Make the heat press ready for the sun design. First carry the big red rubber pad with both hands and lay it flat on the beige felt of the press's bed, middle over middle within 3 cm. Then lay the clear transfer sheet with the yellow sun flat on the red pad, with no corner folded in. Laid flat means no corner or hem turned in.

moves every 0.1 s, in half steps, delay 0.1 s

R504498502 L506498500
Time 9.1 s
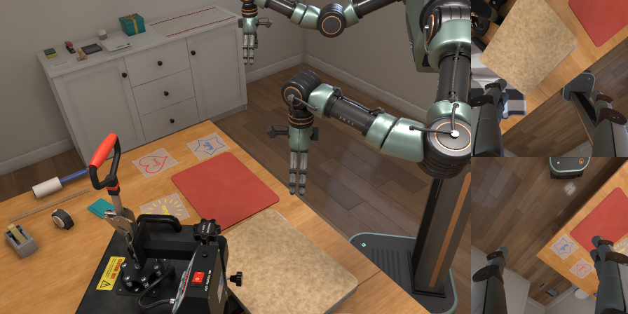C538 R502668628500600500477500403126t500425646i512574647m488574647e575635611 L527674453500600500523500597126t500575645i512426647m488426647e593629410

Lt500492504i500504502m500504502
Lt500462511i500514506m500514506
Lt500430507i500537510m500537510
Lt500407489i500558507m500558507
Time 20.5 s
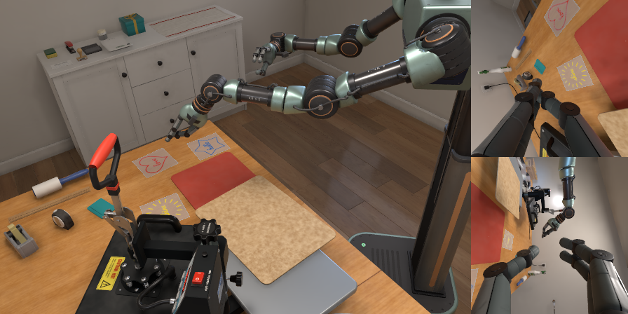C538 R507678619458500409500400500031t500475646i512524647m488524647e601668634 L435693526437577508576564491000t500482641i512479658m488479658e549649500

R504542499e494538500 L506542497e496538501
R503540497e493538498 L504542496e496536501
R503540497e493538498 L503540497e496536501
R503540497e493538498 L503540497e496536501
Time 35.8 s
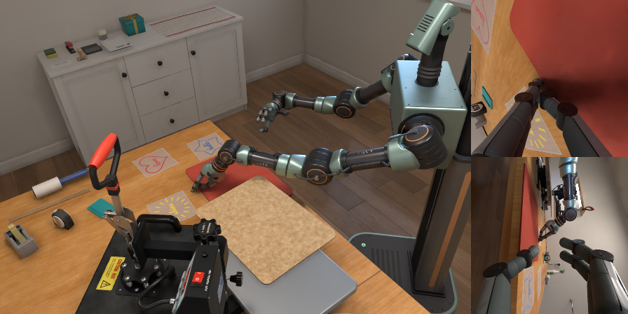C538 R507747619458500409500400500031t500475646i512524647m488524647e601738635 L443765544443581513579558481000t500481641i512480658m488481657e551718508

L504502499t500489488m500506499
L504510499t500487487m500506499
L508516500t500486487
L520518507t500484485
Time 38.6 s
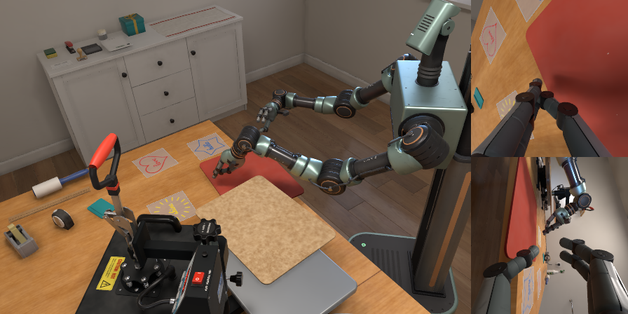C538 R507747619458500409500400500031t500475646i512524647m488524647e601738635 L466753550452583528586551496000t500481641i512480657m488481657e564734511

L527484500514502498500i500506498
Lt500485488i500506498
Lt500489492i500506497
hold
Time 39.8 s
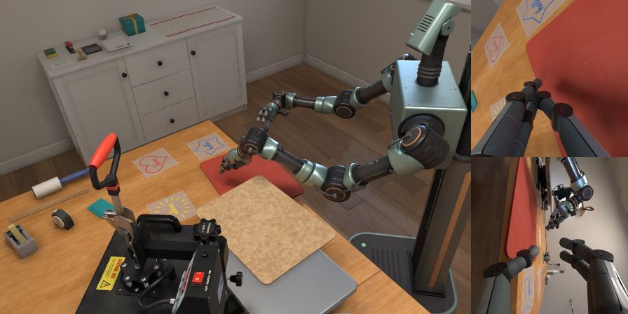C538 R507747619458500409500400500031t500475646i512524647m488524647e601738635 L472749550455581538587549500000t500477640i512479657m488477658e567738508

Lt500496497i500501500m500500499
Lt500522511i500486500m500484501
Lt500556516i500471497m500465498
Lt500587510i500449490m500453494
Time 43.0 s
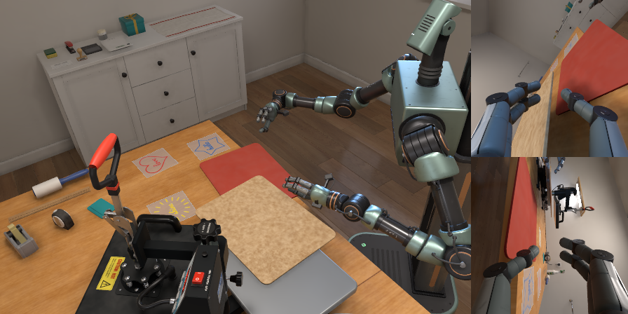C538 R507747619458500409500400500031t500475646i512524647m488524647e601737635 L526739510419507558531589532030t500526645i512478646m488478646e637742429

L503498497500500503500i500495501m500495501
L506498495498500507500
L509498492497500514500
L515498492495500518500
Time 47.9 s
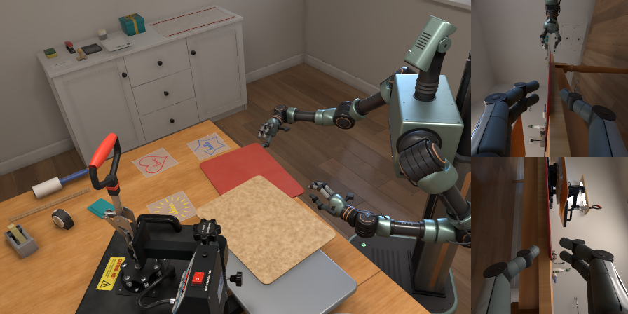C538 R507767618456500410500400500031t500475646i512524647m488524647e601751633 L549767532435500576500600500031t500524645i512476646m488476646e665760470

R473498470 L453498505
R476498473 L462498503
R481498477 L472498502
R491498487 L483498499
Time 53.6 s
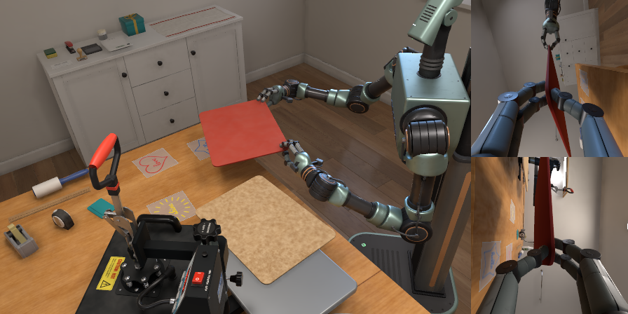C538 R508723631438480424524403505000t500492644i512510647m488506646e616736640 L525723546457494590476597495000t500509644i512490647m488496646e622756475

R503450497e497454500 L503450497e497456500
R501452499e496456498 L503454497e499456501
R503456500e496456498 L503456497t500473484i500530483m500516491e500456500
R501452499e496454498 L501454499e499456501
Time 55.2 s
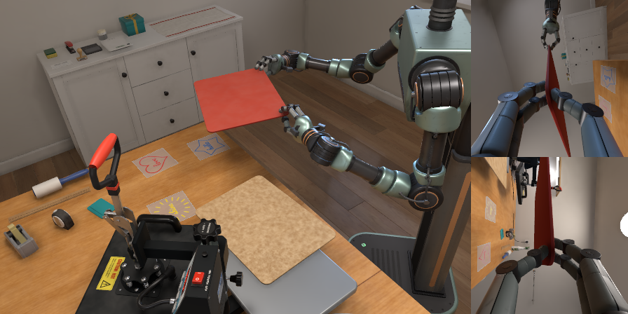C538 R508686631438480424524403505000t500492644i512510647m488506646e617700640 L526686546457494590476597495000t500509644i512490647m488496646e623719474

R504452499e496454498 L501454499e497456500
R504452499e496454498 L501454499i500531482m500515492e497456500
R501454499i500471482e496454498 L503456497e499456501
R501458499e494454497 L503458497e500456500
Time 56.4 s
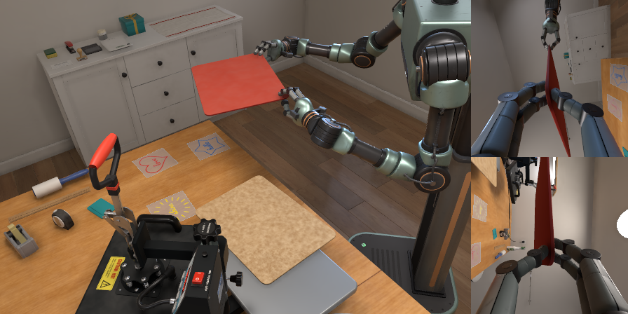C538 R508672631438480424524403505000t500492644i512510647m488506646e616682640 L525671546457494590476597495000t500509644i512490647m488496646e623701474

R502510452499494501500 L518514454499494501500
R501524421500490500500 L526528425499490501500
R500532402501490501500t500524486i500470481 L530534408500490503500
R499534401501490501500 L531536409500490503500
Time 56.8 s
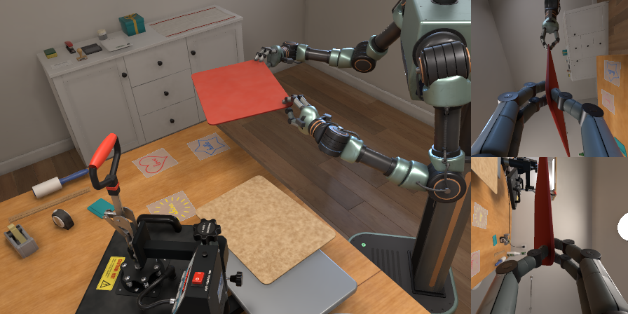C538 R508676620442480421524403507000t500492644i512509647m488506646e616685635 L529676536453495588477597493000t500509644i512490647m488496646e628699460

R500534411501490501500 L528534418500490503500
R499530422501490501500 L526530430500490503500
R499526436500492500500 L521526443500492503500
R500522443500494500500 L518522448500492503500i500531481
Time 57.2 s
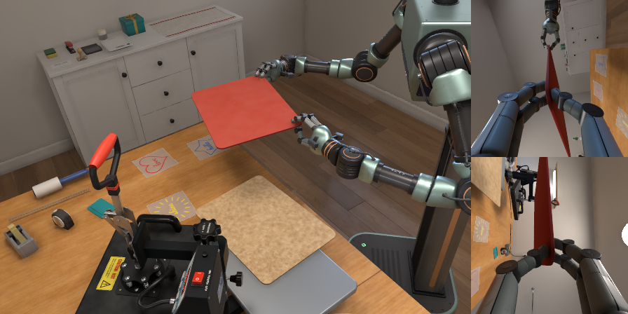C538 R507683602447480418523403508000t500491644i512509647m488506646e614689624 L534683520448495585477597492000t500509644i512490647m488496646e633685432

R501520445501494501500 L518520451500494503500
R501518445501494501500 L519520450500494503500
R501520442501494501500 L521520449500494503500
R500522441500492500500 L519522447499492501500
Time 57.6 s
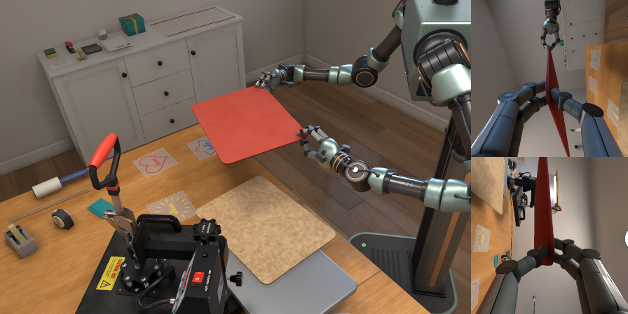C538 R507687590450480415523403509000t500491644i512509647m488506646e612691617 L537688509444494583478597491000t500509644i512490647m488496646e633672419

R500522441500492500500 L519520447500492503500
R498528426501490501500 L525528436500490503500
R498536412503490500500 L529534425500488500500
R497538399501486499500 L533540415500484500500
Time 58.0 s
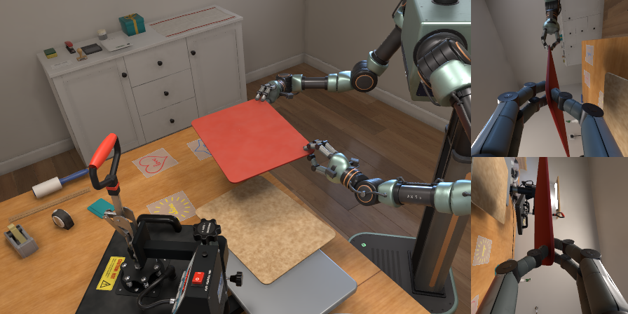C538 R506694576456481413521403510000t500491644i512509647m488506646e609692609 L541694497439494579479597491000t500509644i512490647m488496646e632659410

R497542397503486497500 L536542415501484499500
R496542398504484496500 L540544420503482497500
R497544399506482492500t500524487i500470480 L543544425503482494500
R501544404506484492500 L543544428503484494500
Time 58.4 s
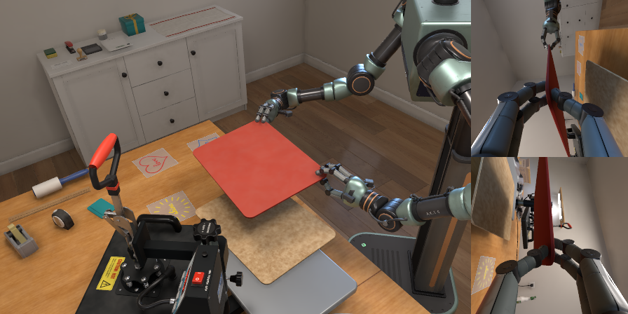C538 R505703554464484408517402511000t500491644i512509647m488506646e602689598 L548704479430495572483598491000t500509644i512490647m488496646e631649405

R507544407506486492500 L544544430503486494500
R509538421506490495500 L537540439503490494500i500532480m500514493
R511528441506492497500 L529530452502492496500
R510518464504496499500 L518518470
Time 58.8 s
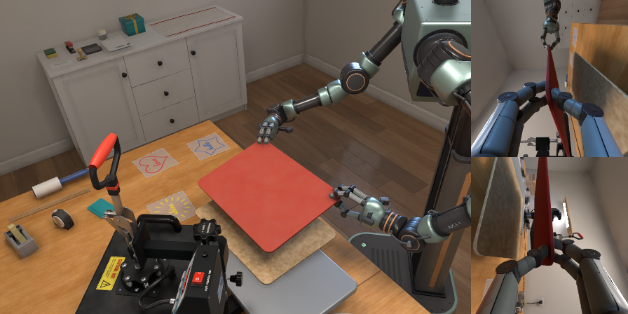C538 R506712536472489405511401508000t500491644i512509646m488506646e594683590 L555713465424497565490599493000t500509644i512490647m488496646e638648406

R508510479501498499500 L511510482500498500500
R505502493 L505502493
hold
L504498502
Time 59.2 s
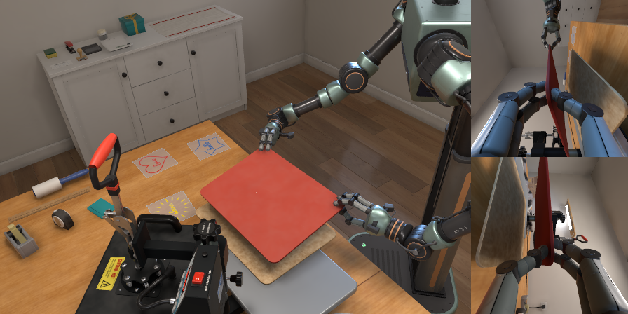C538 R507715531473491404509401507000t500491644i512509646m488506646e592682589 L557715461423497564491599494000t500509644i512490647m488496646e640649407

R504496502
hold
hold
R504496504 L503498503497500500500
R504496507 L504498504
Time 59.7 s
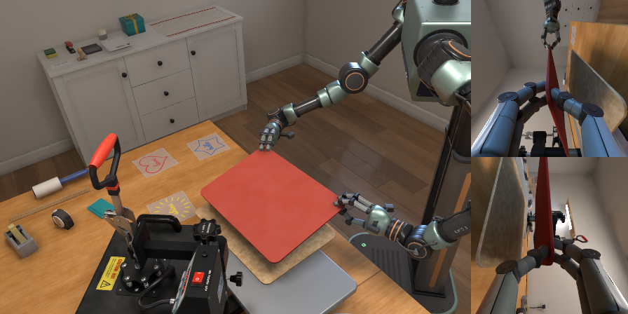C538 R507715531473491404509401507000t500491644i512509646m488506646e592682588 L557715461423497564491599494000t500509644i512490647m488496646e641649407

L504496504
hold
hold
hold
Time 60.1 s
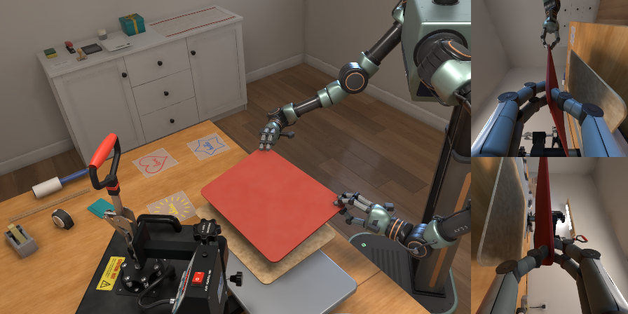C538 R507715532473491404509401507000t500491644i512509646m488506646e593682589 L557715462423498564491599493000t500509644i512490647m488496646e640649407

R503500503e496502501 L503502500
R503512503e499514501 L503514500e500518500
R503528503e499530501 L504530502e500534500
R503542503e493536504 L504544502e503548503
R503554503e483530508 L503554500e509560510
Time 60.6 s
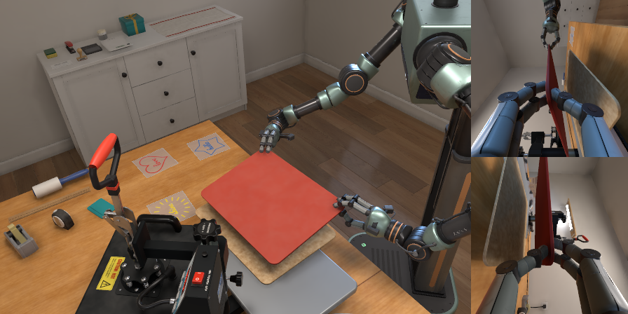C538 R507718532473491404509401507000t500491644i512509646m488506646e592685589 L557718462423497564491599494000t500509644i512490647m488496646e641652408

R503548503e486532505 L503550500e507556507
R503540503t500523487i500469479e496538501 L503542500e501546501
R503534503e500542500 L504536502e496536496
R504536502e499542501 L504538502e497540497
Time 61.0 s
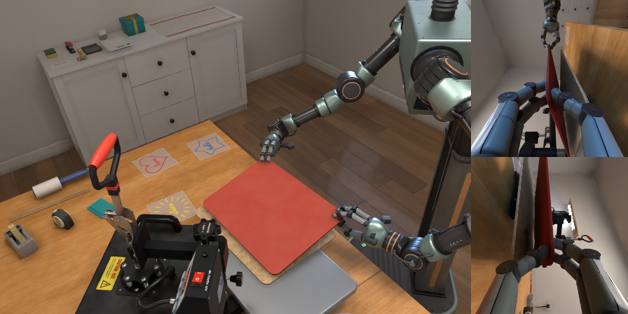C538 R507729532473491404509401507000t500491644i512509646m488506646e591692589 L557729462423497564491599494000t500509644i512490647m488496646e642664409

R503536503e497542500 L504538502e497540497
R501536501e497542500 L503538500e497540497
R501534501e501546499 L503536500e495536494
R501526501e513554493 L503528500499500501500e485524487
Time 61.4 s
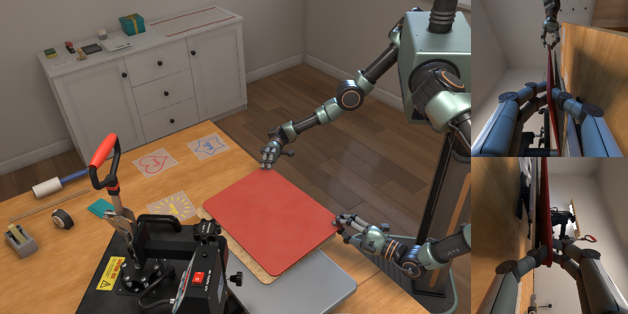C538 R507737532473491404509401507000t500491644i512508646m488506646e591701589 L557738462423497564491599493000t500509644i512491646m488495646e642672409

R504512502i500471481
hold
Lt500474485m500517492
hold
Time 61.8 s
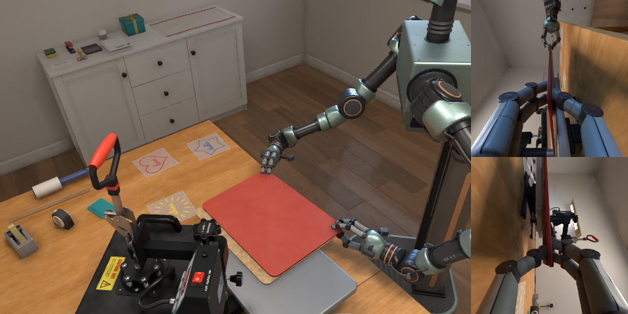C538 R507741532473491404509401507000t500490645i512507645m488506646e593709589 L557741462423497564491599493000t500509644i512492646m488494646e640675407

hold
L501498501499500501500
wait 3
L503498500500500500500t500476486i500527484m500515492
Lt500489495i500513494m500507497
Lt500501500i500499500m500499500
Lt500502500i500498500m500498500
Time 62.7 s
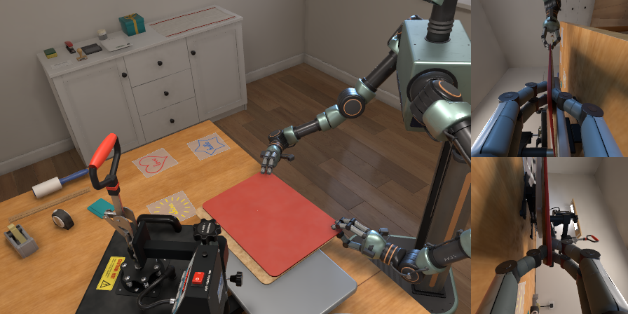C538 R507741532473491404509401507000t500490645i512507645m488506646e593709589 L557741462423497564491599493000t500509644i512492646m488494646e640675407

Lt500503500i500497500m500497500
Lt500503500i500497500m500497500
Lt500510500i500491500m500488500
Lt500508500m500489500
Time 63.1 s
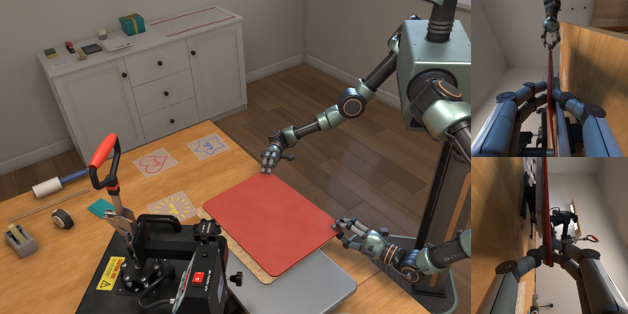C538 R507741532473491404509401507000t500490645i512507645m488506646e593709589 L557741462423497564490599493006t500513645i512488647m488491647e640675407

hold
hold
Lt500501501
hold
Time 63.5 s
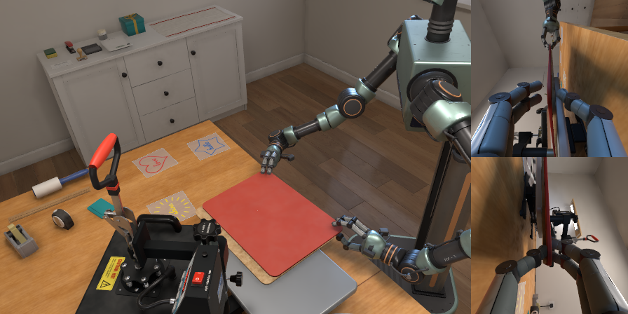C538 R507741532473491404509401507000t500490645i512507645m488506646e593709589 L557741462423497564490599493024t500521645i512480647m488480647e640675407

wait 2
L504500510501500499500
L509500522
L516498545501496499500
L517498566500492497500
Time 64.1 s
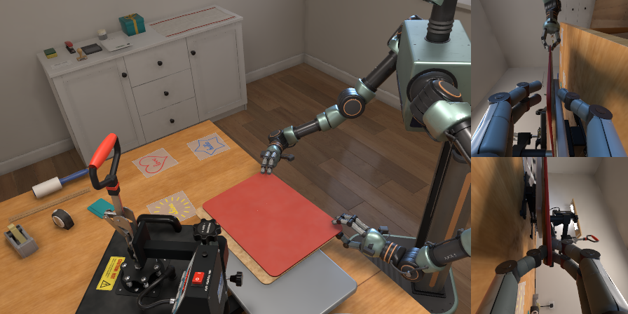C538 R507741532473491404509401507000t500490645i512507645m488506646e593709589 L558741465423497564491599494024t500521646i512480647m488480647e642676408

L505498582503488497500
L485498590504486496500
L465498589504484496500
Rt500525487i500472482 L455498584503484494500
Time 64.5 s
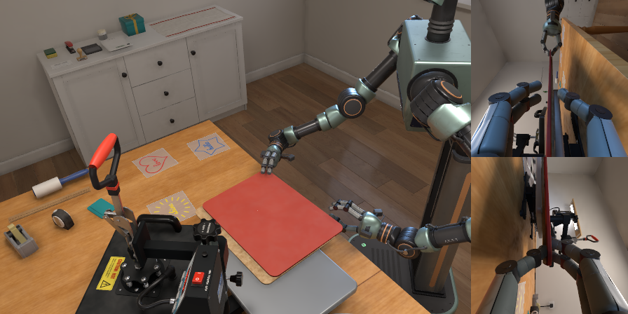C538 R507741532473491404509401507000t500490645i512507645m488506646e593709589 L557741481417497556494600496024t500521646i512480647m488480647e656687420

L447500581503484494500
L446498577503484494500
L436498569503482494500
L428498558503484494500
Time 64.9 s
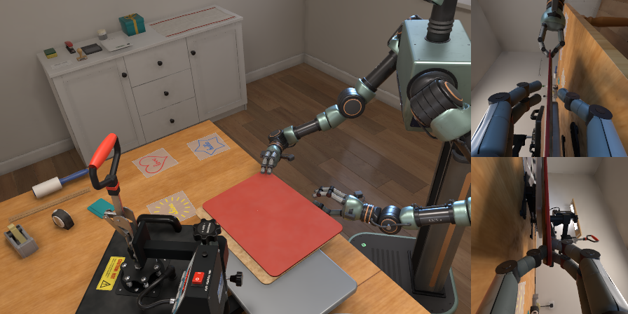C538 R507741532473491404509401507000t500490645i512507645m488506646e593708589 L546742497411499545498600498024t500521646i512480647m488480647e664703445

L428500534504488496500
L432500511503492497500
L453500499
R503496500 L473498497501498499500
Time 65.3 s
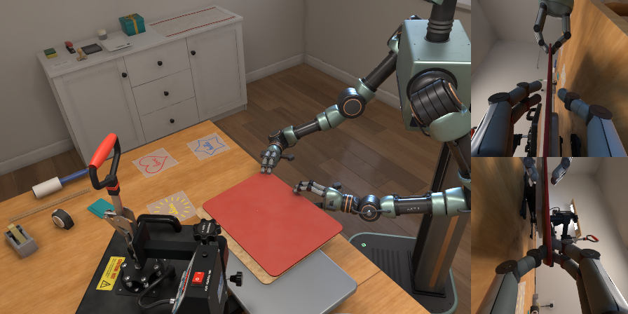C538 R507741532473491404509401507000t500490645i512507645m488506646e593708589 L531742503407500537500600500024t500521646i512480647m488480647e659714462

L492498500
hold
L503498500
hold
hold
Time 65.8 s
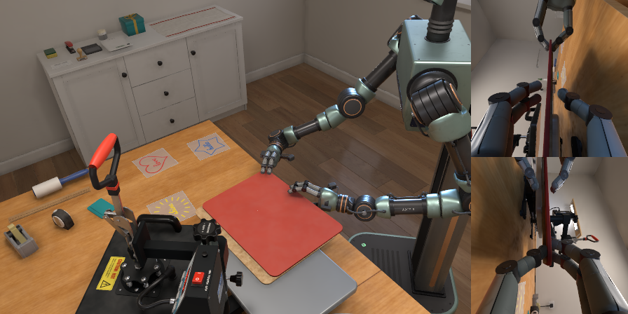C538 R507741532473491404509401507000t500490645i512507645m488506646e593708589 L528742503407500536501600501024t500521646i512480647m488480647e656716462

Lt500495500i500504500m500504500
Lt500494500i500505500m500505500
Lt500494500i500505500m500505500
Lt500494500i500505500m500505500
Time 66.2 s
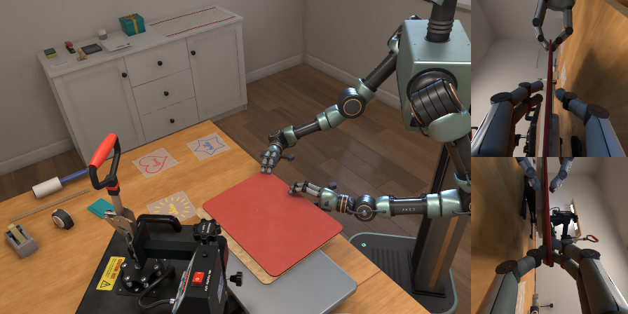C538 R507741532473491404509401507000t500490645i512507645m488506646e593708589 L528742503407500536501600501017t500517646i512483647m488483647e656716462

Lt500494500i500505500m500505500
Lt500494500i500505500m500505500
Lt500494500i500505500m500505500
Lt500494500i500503500m500503500
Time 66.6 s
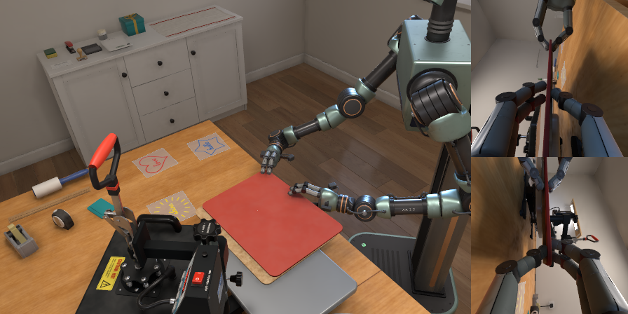C538 R507741532473491404509401507000t500490645i512507645m488506646e593708589 L528742503407500536501600501005t500510646i512488647m488488647e656716462

Lt500492496i500506497m500507497
Lt500482489i500515492m500515492
Lt500473481i500523487m500524487
Lt500473481i500523488
Lt500473482m500523488
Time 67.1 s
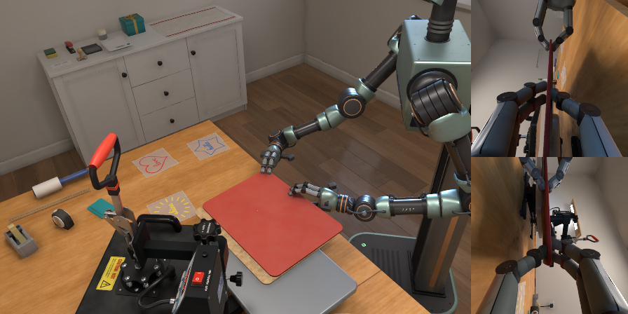C538 R507741532473491404509401507000t500490645i512507645m488506646e593709589 L528742503407500536501600501000t500507645i512490646m488490646e656716462

Rt500519491i500479488m500485492
Rt500507498i500492497m500495498
Rt500499500i500501500m500501500
Rt500498500i500502500m500502500
Rt500497499i500503499m500503499
Rt500496500i500504500m500504500
Rt500491500i500509501m500511501 L503498500
